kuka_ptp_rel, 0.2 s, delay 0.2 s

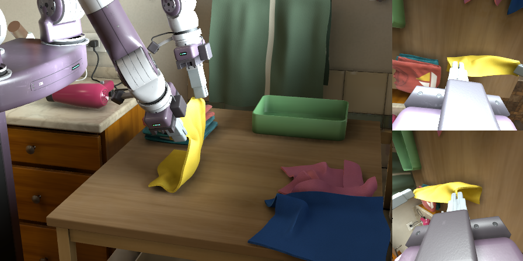R joints 9 22 51 75 60 46 -61, 488 -119 951, 16 60 -78, 11 -80 -59, 3. L joints -17 20 28 96 -9 22 22, 482 75 989, 24 -1 -97, -5 -100 0, 3. Torso joints 756. Base. Camera 850 -1221 1383, -26 90 -34, 96 28 -1

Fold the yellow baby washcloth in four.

R: PTP_REL {A1 0.00, A2 5.48, A3 -2.52, A4 -4.60, A5 -0.62, A6 1.71, A7 1.99}
R: GRIP(0.0)
L: PTP_REL {A1 0.63, A2 3.91, A3 -1.01, A4 -3.93, A5 0.66, A6 0.96, A7 -1.27}
L: GRIP(0.0)
